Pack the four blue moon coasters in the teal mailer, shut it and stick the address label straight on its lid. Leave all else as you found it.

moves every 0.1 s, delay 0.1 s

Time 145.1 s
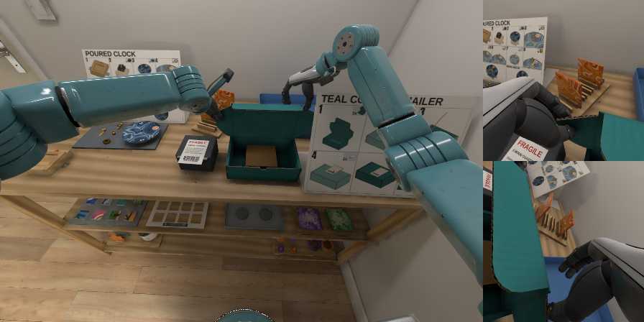C547 R545577382505600506434499575054t514512624i521581625m504581625e586562306 L483582373545583533567493426000t512462624i521451624m505443626e424535289

R496500495502500500500 L508501494495482493500
R495499495502500500500 L508501495496482493500t507489497
R495500496502500500500 L508501495497483494500
R495500496502500500500t501499500 L509501495498484495500t508490497i500503499
R495500497502500500500 L509501496499484495500
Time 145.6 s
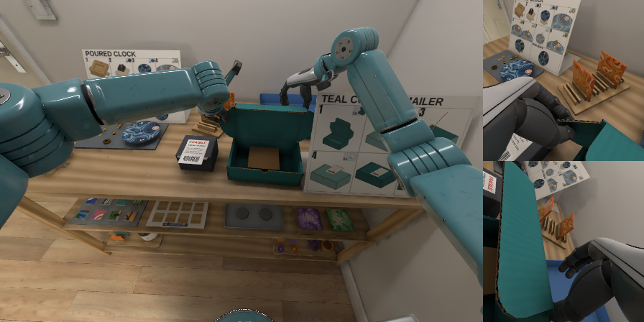C547 R542577380505599510434496575054t515513624i521581625m504581625e588565304 L486582370542580543586480454001t512463624i521451624m505443627e433536292

R495500497502500500500 L510501497499483494500
R495500497502500500500 L510500498500483494500e521500501
R496500498 L509500498500485492500t509489496e516500501
R496500498 L508500499500487489500e508502500
L505500500500491489500
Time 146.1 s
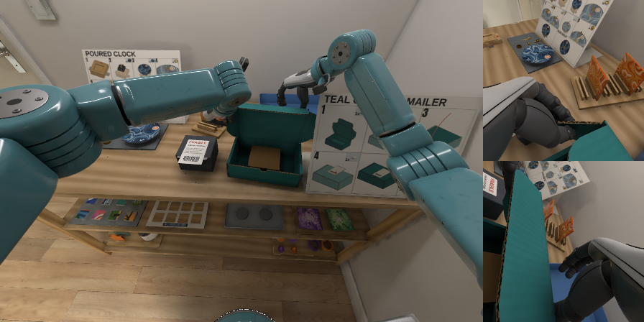C547 R540577379505599513433494574054t515512624i521581625m504581625e588566304 L490582369537576554593469480001t513464624i521452624m505443626e441537293

R498500499
hold
hold
Rt502499499
R500499501 L500499500501502500500
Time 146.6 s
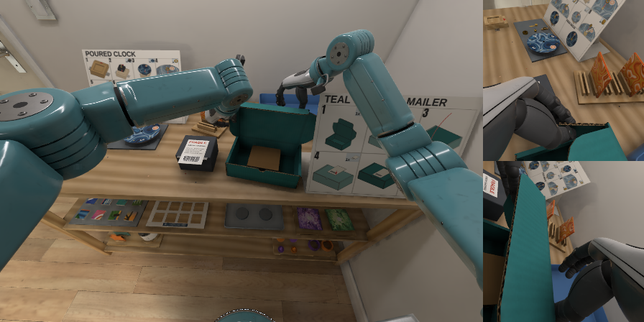C547 R539577378505599513433494574054t515512624i521581625m504581625e588566304 L492582369539573556591462485002t513464624i521452624m505443626e441537293

R501497504t502499500 L498499502502506502500
R502494508 L496499503504510504500
R503492511 L495500504505514505500
R503489512499501500500t499500500 L495500505506516506500
R504487510497503500500t499501500 L494500506506517506500
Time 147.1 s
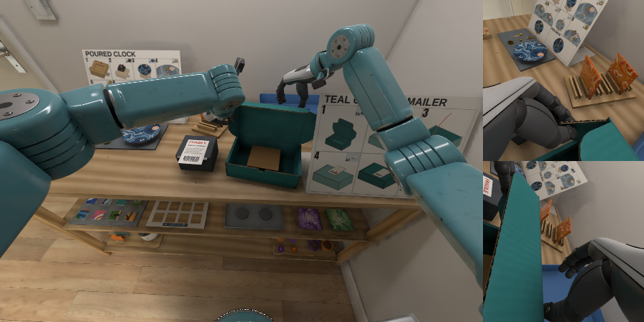C547 R540574382505599512433494574055t517511624i521581625m504581625e586564305 L490582371544573553590470467001t515464624i521452624m505445626e437537292

R505485508494504500500 L495500506505517506500
R505484507492505500500 L495500506505517507500
R505485505492505501500 L495499506506517507500e486497498
R504487504493504501500 L495499507506517506500e485496497
R503491503496502500500 L493499507506517506500
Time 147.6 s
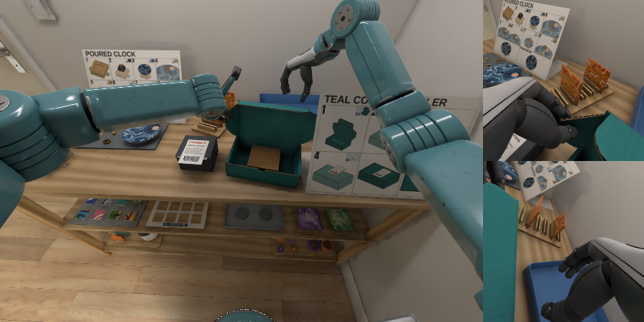C547 R543567385505600500439503579054t516512624i521581625m504581625e580553310 L488582374550574546577486438001t516464624i521451624m505446626e428537291

L491499507506517507500
R500499500500501500500 L489499508506517507500
L490499508505517507500
R500500500500500500500 L490499508505517506500t503489497i499505498m500504498
L490499508506517506500
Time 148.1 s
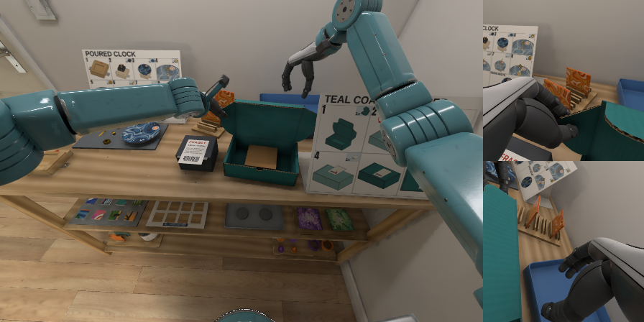C547 R543565386505600497441505580054t516512624i521581625m504581625e578549311 L484581377553576537555502416000t517463624i521450625m505447625e420537289

L490499507506517507500e490496496
L491499505506517507500e491494496
L491499504506517507500
L491500503505518507500
L490499503504514505500t501490497i499507497m500501500
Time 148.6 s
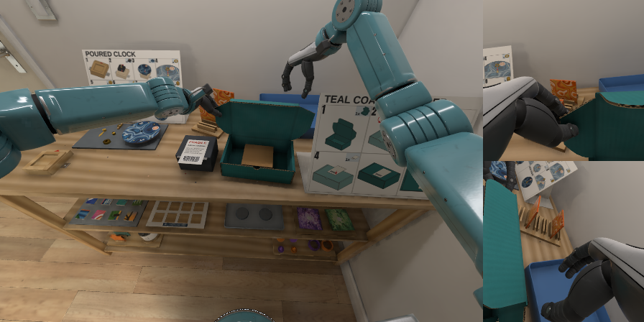C547 R543565386505600497440505580054t516512624i521581625m504581625e578549311 L480581379554580528525517405000t518463624i521449625m505449624e415536287

L489499503503508503500
L491499502
Lt499491497i499507497m500501499
hold
hold
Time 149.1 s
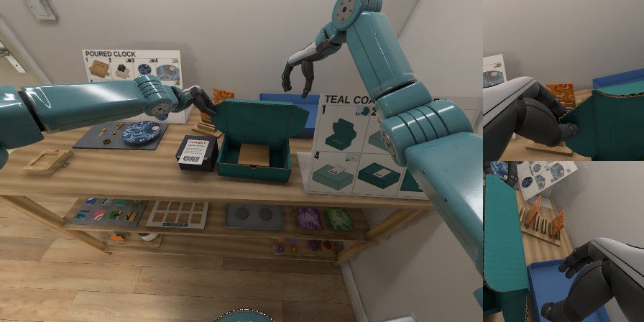C547 R543565386505600497440505580054t516512624i521581625m504581625e578549311 L476581380553581525514521403000t518463624i520449625m505449624e413534286

Lt500495499i500504499
Lt501500500i501500500m500500501
Lt500501500i500499500m500499500
Lt500501499i500498499m500498500
Lt500502500i500498500m500497500
Lt500502500i500497500m500496500
Lt499508500i500490501m500489501
Lt497509500
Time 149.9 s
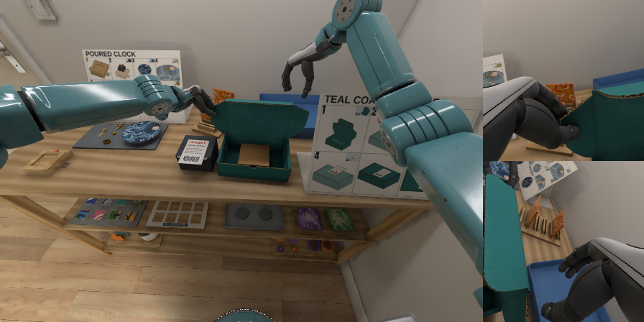C547 R543565386505600497440505580054t516512624i521581625m504581625e578549311 L476581380553581525514521403005t518466625i521446625m505446624e413534286

Lt497506500i500492500
Lt498501500m500497500
Lt499497500
hold
L498499500t500499500i500498500m500498500
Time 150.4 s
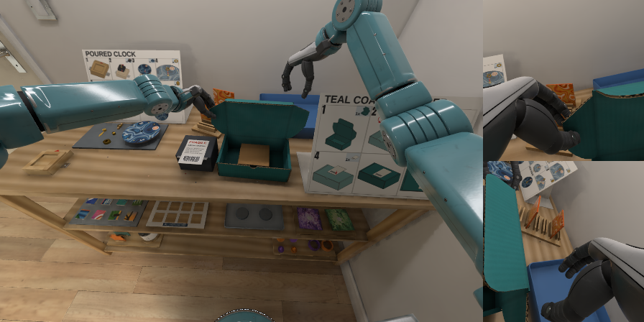C547 R543565386505600497440505580054t516512624i521581625m504581625e578549311 L476581380553581525514521403021t515472625i521436625m504436625e413534286

L493497499
L487493497t500501499m500498500
R500500500 L482491495501501500500e486490492
L483488490505501501500e479493488
L486486482510501502500
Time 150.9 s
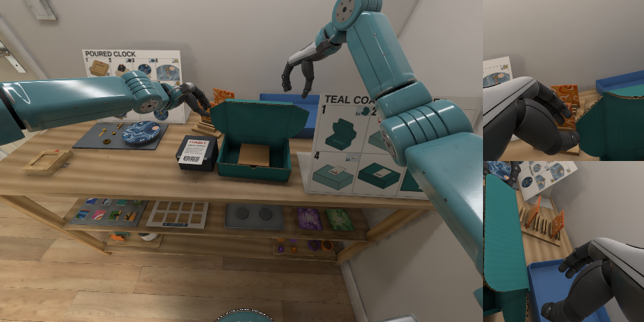C547 R543565386505600497440505580054t516512624i521581625m504581625e578549311 L470578379553581526513522403024t515472624i521434625m504434625e409532283

L491484476515502502500
L495482473517503502500
L502482473519503502500
L511484474519502502500
L522487477519502503500
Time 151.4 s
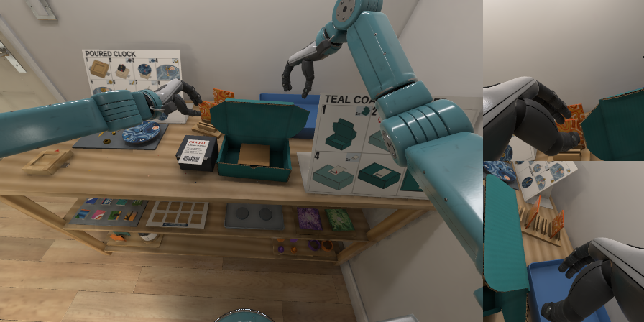C547 R543565386505600497440505580054t516512624i521581625m504581625e578549311 L469568365550571549508552415024t515473624i521434625m504434625e393543272

L533489479519502503500e506528502
L543491481520503503500e516528509
L547492482520503502500e522528512
L549494484519503502500e528528514
L550496488518502502500e533526516
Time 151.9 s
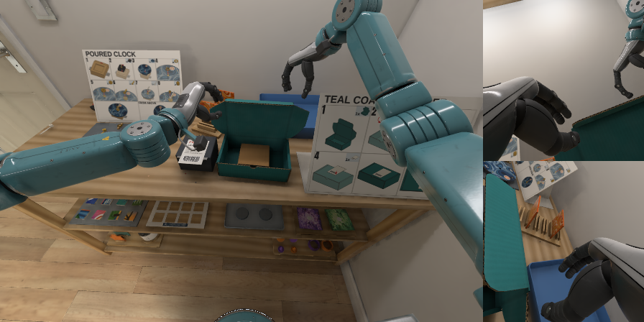C547 R543565386505600497440505580054t516512624i521581625m504581625e578549311 L490562356549554568501578438024t515473624i521434625m504434625e401558276

L551498493516502502500e539524517
L553502499515502502500e545522516
L550503503513502502500e545518513
L542504503511501502500e539514509
L528503502507501501500e527508505
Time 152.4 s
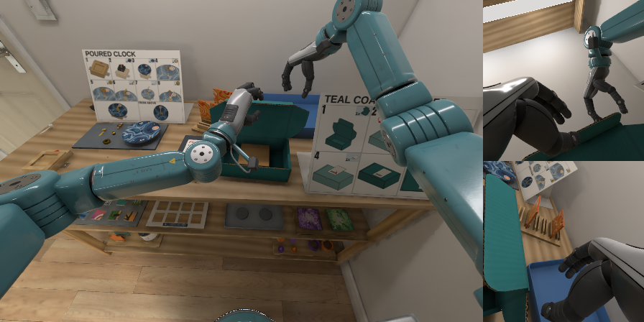C547 R543565386505600497440505580054t516512624i521581625m504581625e578549311 L516562356549537579496591459024t515473624i521434625m504434625e422568284

L513502501
hold
hold
hold
R501504501500501500500 L500503508
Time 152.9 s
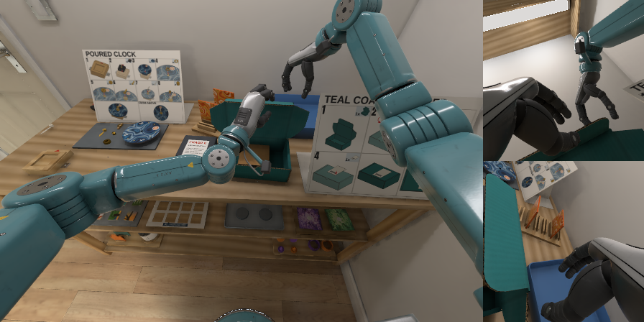C547 R543565386505600497440505580054t516512624i521581625m504581625e578549311 L519563357550535579496592462024t515473624i521434625m504434625e425569285

R502509501499502501500 L501506516501500500500t500499500i500502500m500502500
R504515501499503501500 L502508520i500501500m499500500
R504518501499504501500 L503507518t500493499i500505499m500502500
R503518501499503501500 L502505514t500497500i500504500m500504500
R502516501500502501500 L501503509
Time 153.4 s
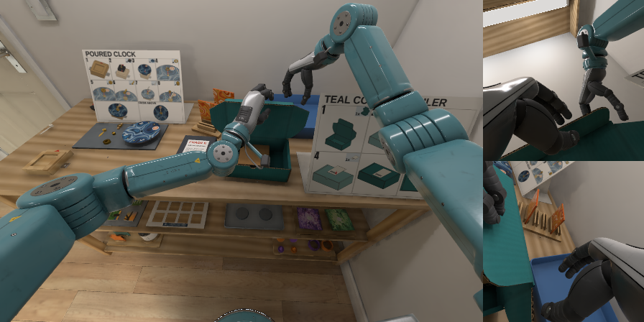C547 R544571386503600496444505583054t516512624i521581625m504581625e579553310 L520566365550534579496593463018t515469623i521437625m504435625e429570285

R502513499500502501500 L500502505t500499501i500503501m500504500
R501511498 Li500504500m500504500
R500508498 Lt500497500i500505500m500504500
R500507498 L500500500t500496500i500506500m500504500
Lt500496500i500505500m500504500
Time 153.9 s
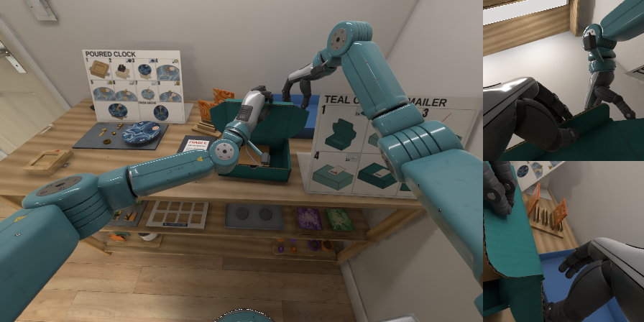C547 R545578386502600495446505584054t516512624i521581625m504581625e581558308 L520566367550534579496593463010t516467624i521443625m504442625e430571285

Lt500496500i500506500m500504500
Lt500496500i500502500m500505500
Lt499496500i500501499m500505500
Lt500499500i500503499m500500499
R499500499 Lt501491497i499510497m500502498
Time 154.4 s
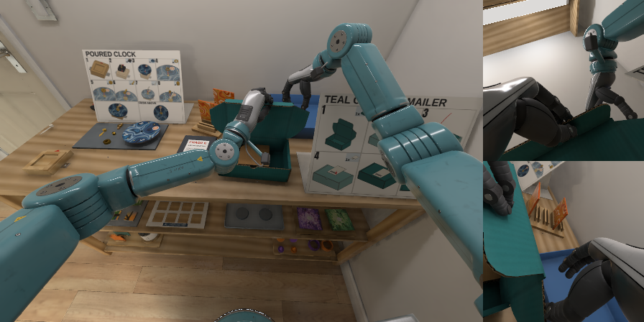C547 R545578385502600495446505584054t516512624i521581625m504581625e582559308 L520566367550534580496593463001t515463625i521447626m504447626e430571285

R499500497 Lt502483493i499515495m500505497
R499500495 Lt502478490i499517492m500507496
R500500494501500500500
R499500493502500500500 Lt502478490i499517492m501507497
R499500492503500499500 Lt504478491m501506498
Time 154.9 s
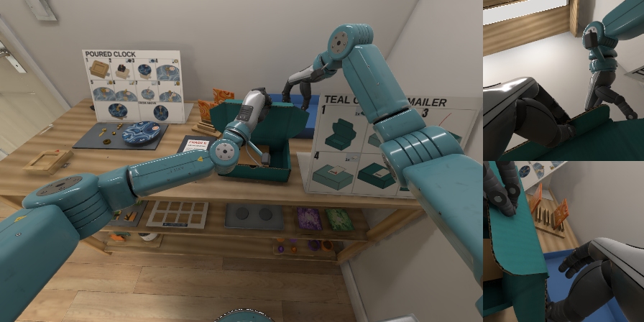C547 R545578383502600497446504584053t515514624i521581625m504581625e583560308 L520566366550534579496593463000t514461624i517449625m504448624e430571285

R498500491503500499500t501498501
R497500490503500500500t501497501
R495500490503500500500t502497501
R494500491503500500500t503497500
R493500492503500500500t504497500
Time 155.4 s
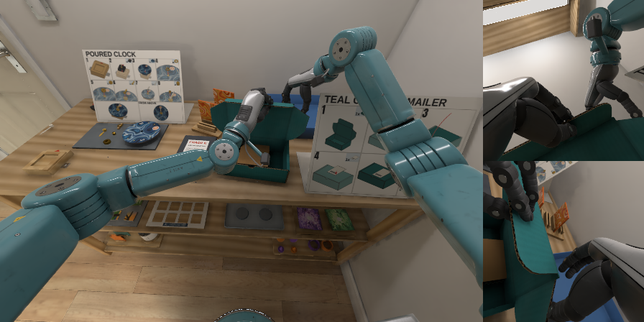C547 R543577379503600502446500584053t512513625i521581625m504581625e587564305 L520566367550534580496593463000t516462624i522450625m504448625e430571285

R493500492503500500500
R492500493503500499500t505497500
R491500494503500499500
R490500495503500500500t506497500
R490500496503500500500
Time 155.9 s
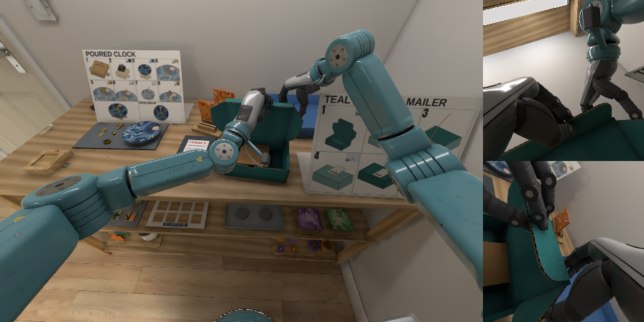C547 R540577376504600508445495584055t513512624i521581625m504581625e588567303 L520566366550534580496593463000t516462624i522450625m504448625e430571285

R490500497t506498500
R490500498t506499500
R493500499
R496500500t506501500
Rt505502500
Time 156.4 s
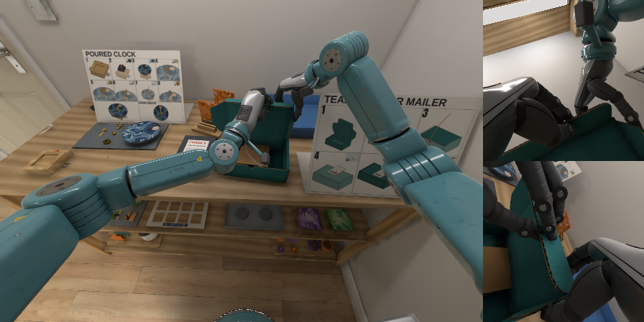C547 R537577375504599510445494583057t515509624i521581625m504581625e587568303 L520566367550534580496593463000t516462624i522450625m504448625e430571285

Rt505503500
hold
Rt504504500
Rt504504500
Rt504504500
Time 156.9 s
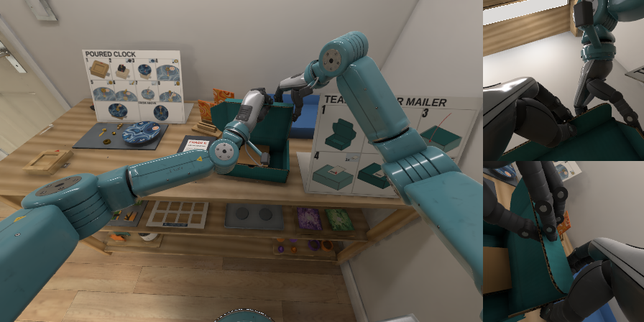C547 R537577375504599510445494583056t516510624i521581625m504581625e587568303 L520566367550534580496593463000t516462624i522450625m504448625e430571285

Rt504504500
Rt503505500
hold
hold
hold
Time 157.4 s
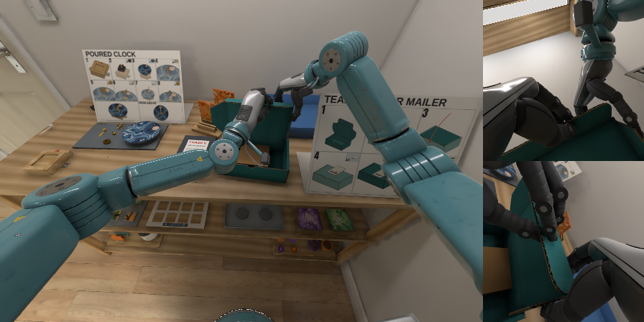C547 R537577375504599510445494583055t516511624i521581625m504581625e587568303 L520566367550534580496593463000t516462624i522450625m504448625e430571285

R503500499500503500500
R507500498499506500500t502505500 Lt502483493i498512495m500505497
R508500499 Lt501494498i499504498m500502499
R506500501498502501500 Lt500501500i500499500m500499500
R505500502t501501500 Lt500501500
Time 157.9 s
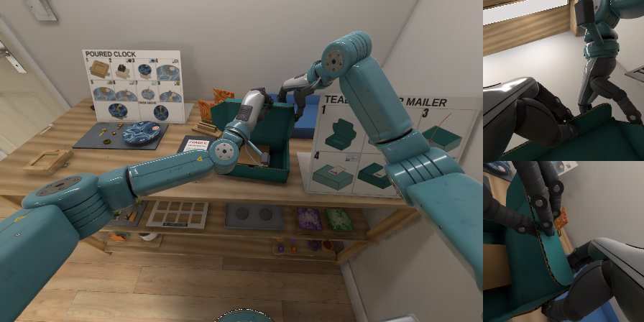C547 R539577374505600509450495586052t517515624i521581625m504581625e588569303 L520566367550534580496593463000t516462624i523449626m504448625e430571285

R504500502498500501500 Lt500502500i500498500m500498500
R502500502499500500500t500501500 Lt500502500i500498500m500497500e500496502
R501500501t499500500 Lt500506500i500493500m500493500
Lt500509500i500488499m500489500
Rt500499500 L499499500t500501500i499494499m500497500
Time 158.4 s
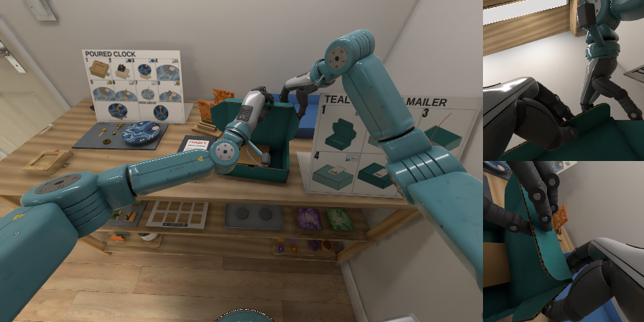C547 R541577375504600507450496586052t516514624i521581625m504581625e588568303 L520566367550535579496593463010t516467624i523444626m504442625e430570286

L499498495t500504500i499493500m500495500
Rt501499500 L497497490501501500500m500497500
Rt501499500 L496497484502503499500m500496500
L494496482502503499500i500498500
L487496483499501499500m500499500
